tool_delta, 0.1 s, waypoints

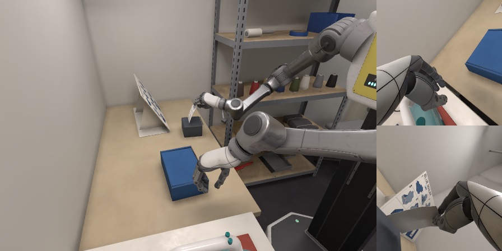R 43 511 1090, -59 50 63, -70 -70 -10, 0, tips 18 44 133, 18 55 134, 7 48 68, -11 46 60. L 67 466 443, 0 100 0, 99 0 -14, 17, tips 16 -34 134, 25 -67 135, 7 -67 135, -11 -67 131. Base. Camera 700, 0 51 86, 100 0 0

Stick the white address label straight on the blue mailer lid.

R506531477500501500501t500513495i502486494m500499500r500500500 L500500500500500500501t500500500i500499500m500499500r500500500 B500500500
